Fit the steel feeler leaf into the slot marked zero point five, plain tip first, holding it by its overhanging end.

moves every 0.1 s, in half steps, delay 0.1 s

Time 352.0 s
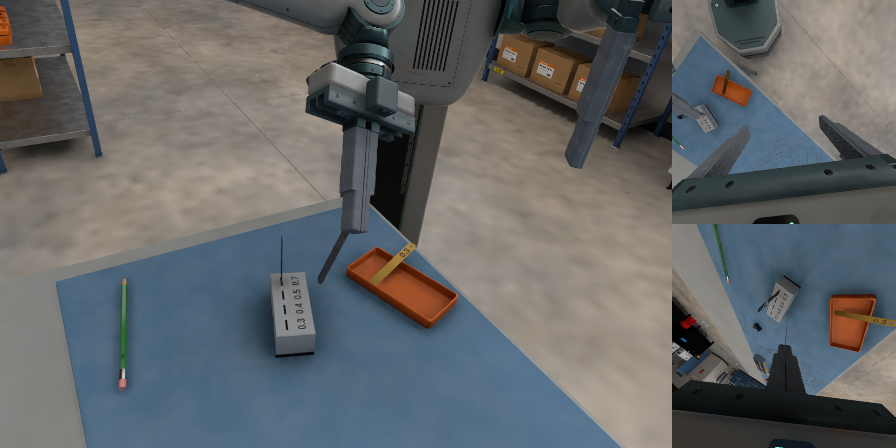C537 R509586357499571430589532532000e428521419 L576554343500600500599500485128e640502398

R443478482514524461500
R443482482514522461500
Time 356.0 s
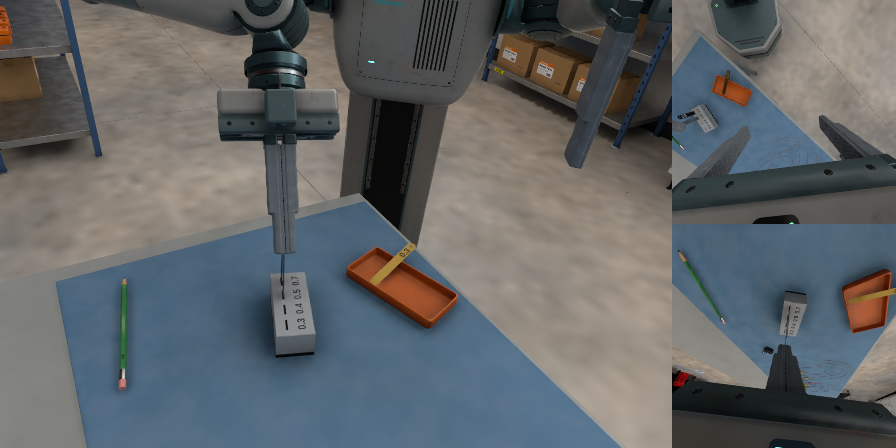C537 R494593352510578438599500516000e410533430 L576554343500600500599500485128e640502398

R501522502
R500518503
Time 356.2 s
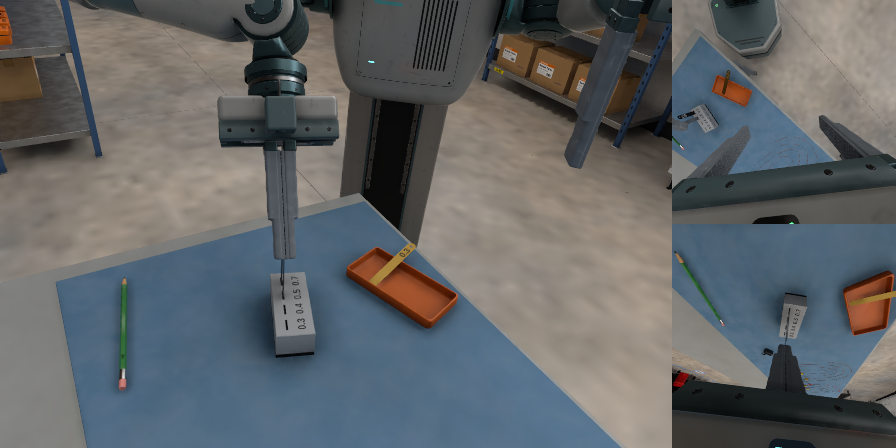C537 R494595352510578438599500516000e410535430 L576554343500600500599500485128e640502398

R500514503
R500510503
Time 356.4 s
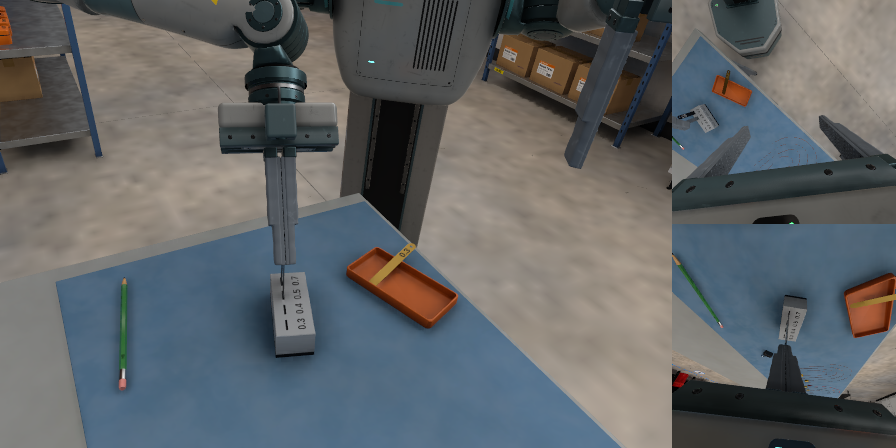C537 R494596352510578438599500516000e410536430 L576554343500600500599500485128e640502398

R501506502
hold
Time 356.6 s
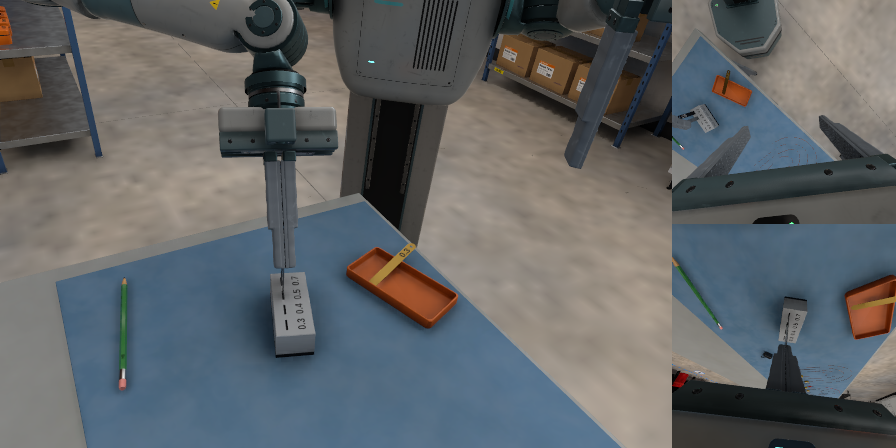C537 R494597352510577438599500516000e410536430 L576554343500600500599500485128e640502398

R501502502
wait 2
R501502502500500500530
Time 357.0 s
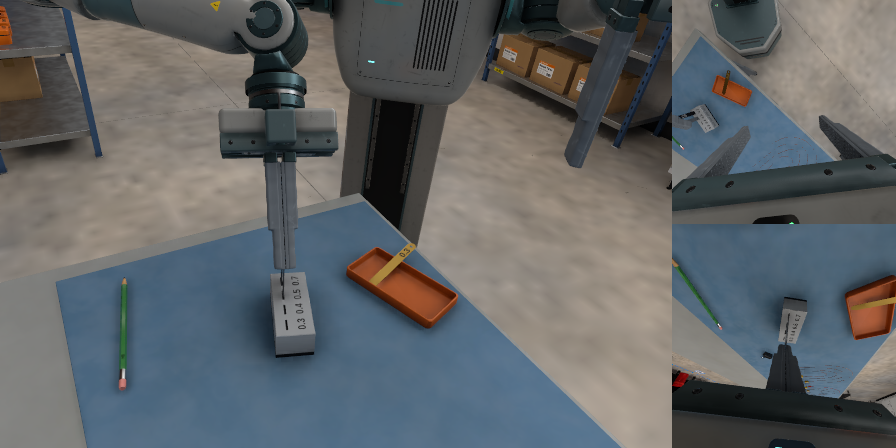C537 R494597352510577438599500516000e410536430 L576554343500600500599500485128e640502398

hold
hold
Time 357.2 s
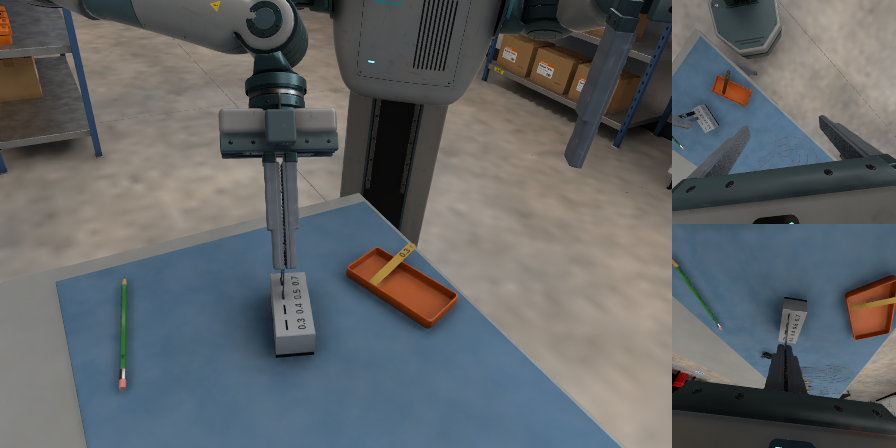C537 R494597352510578438599500516029e410536430 L576554343500600500599500485128e640502398

hold
R499492506
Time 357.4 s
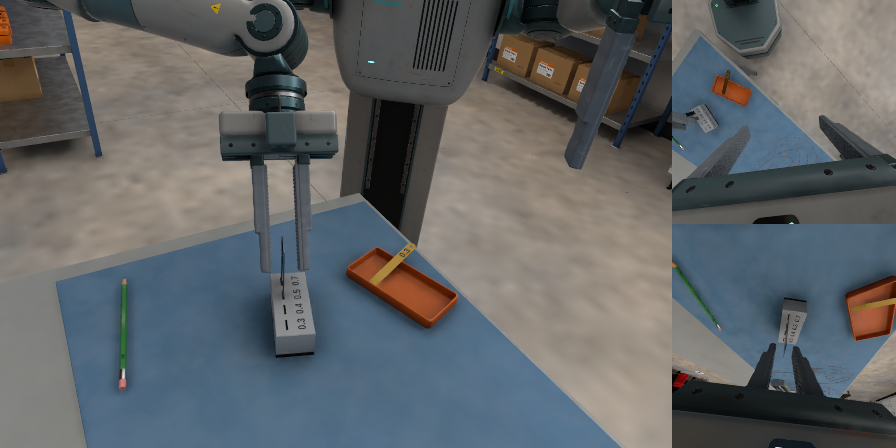C537 R494597352510578438599500516030e410536430 L576554343500600500599500485128e640502398

R500482510
R497466517e494476509
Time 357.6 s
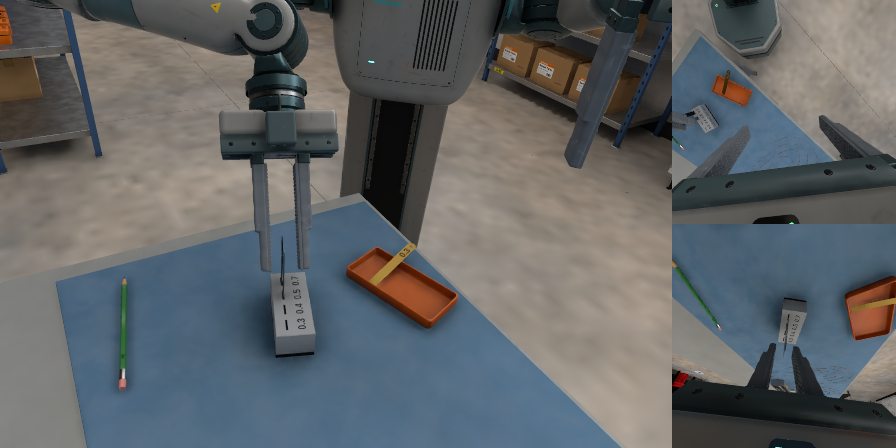C537 R494596353510577438599500516030e410536430 L576554343500600500599500485128e640502398

R495444528
R493426539
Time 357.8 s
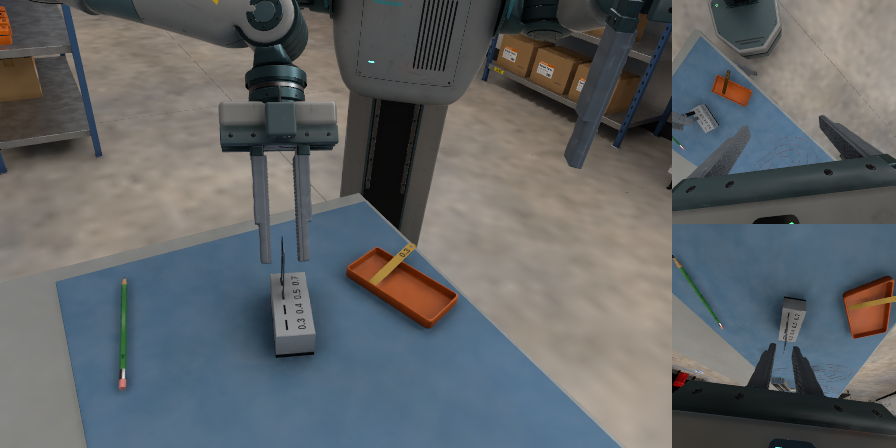C537 R493591355510577437599500516030e409533431 L576554343500600500599500485128e640502398

R494414543
R493422539
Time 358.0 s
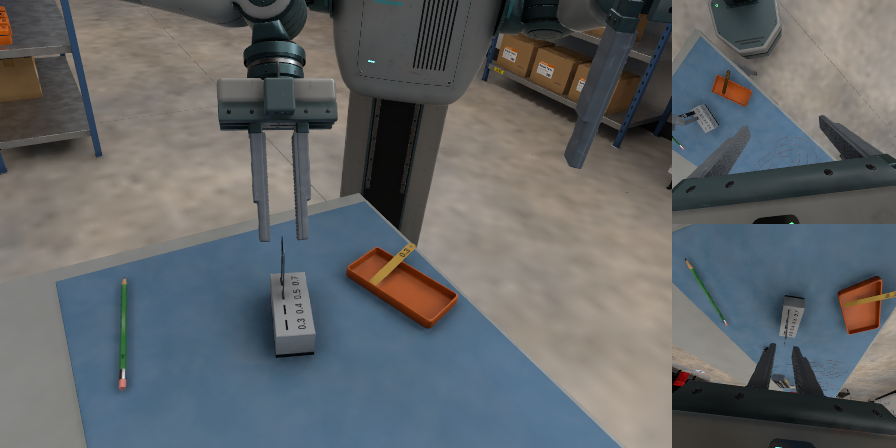C537 R493584359511577437599500516030e408529433 L576554343500600500599500485128e640502398

R496440530
R497464520
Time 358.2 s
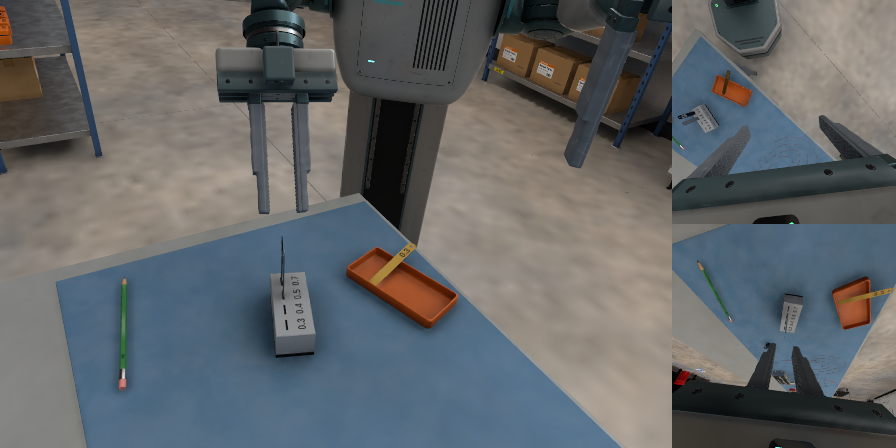C537 R492580361510577437599500516030e407526435 L576554343500600500599500485128e640502398

R500482510
hold
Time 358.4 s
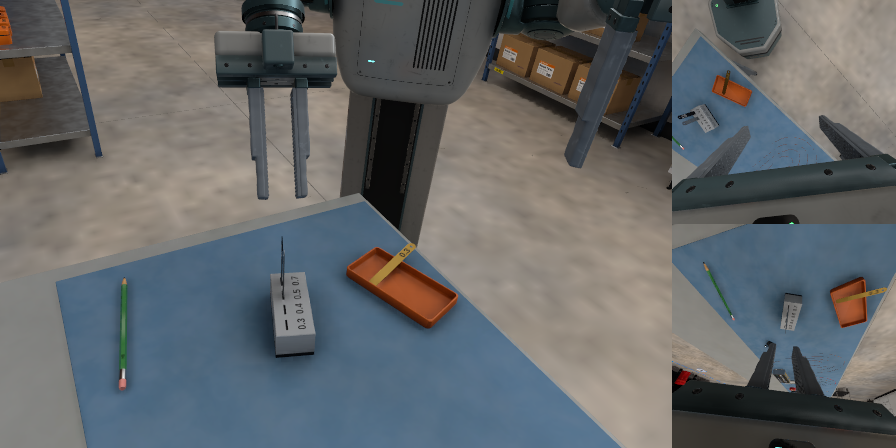C537 R492578362510577437599500516030e406525436 L576554343500600500599500485128e640502398

hold
hold
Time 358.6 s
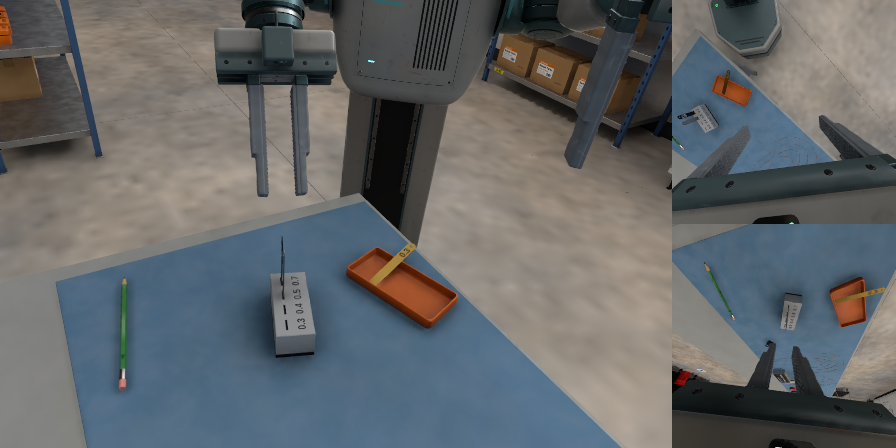C537 R492578362510577438599500516030e406525436 L576554343500600500599500485128e640502398

hold
hold
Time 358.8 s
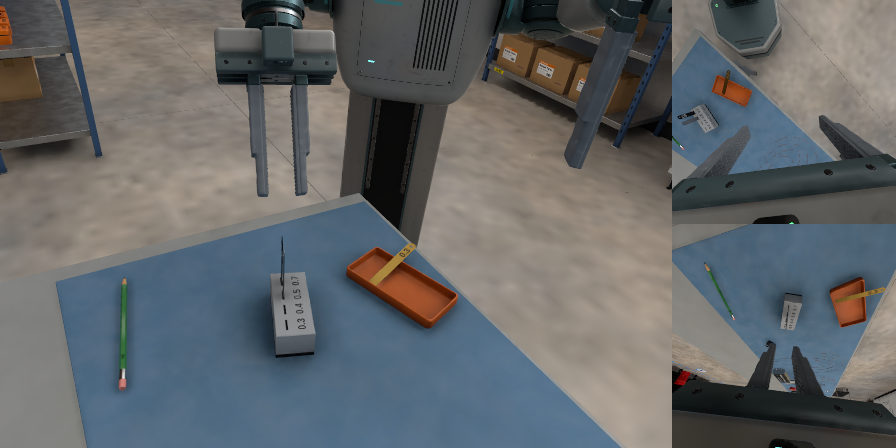C537 R492578362510577438599500516030e406525436 L576554343500600500599500485128e640502398

hold
hold
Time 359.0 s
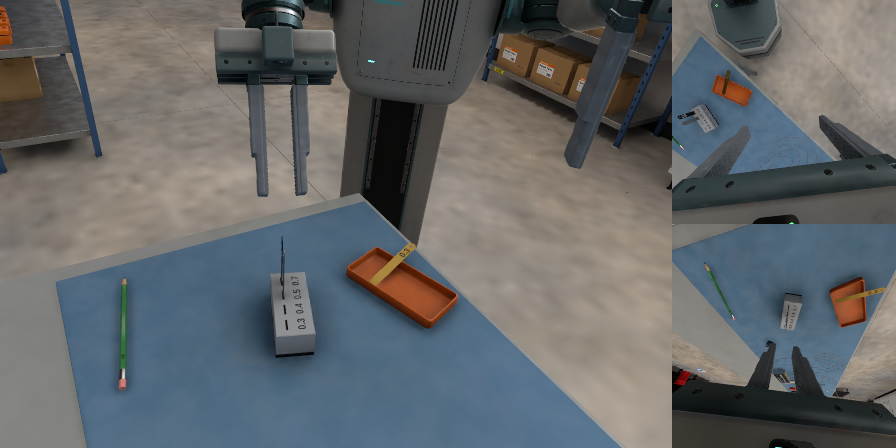C537 R492578362510577438599500516030e406525436 L576554343500600500599500485128e640502398

hold
hold
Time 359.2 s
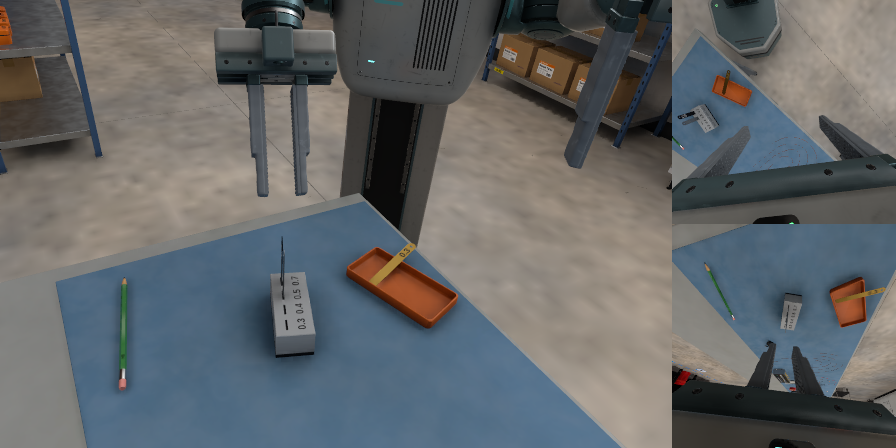C537 R492578362510577438599500516030e406525436 L576554343500600500599500485128e640502398

done
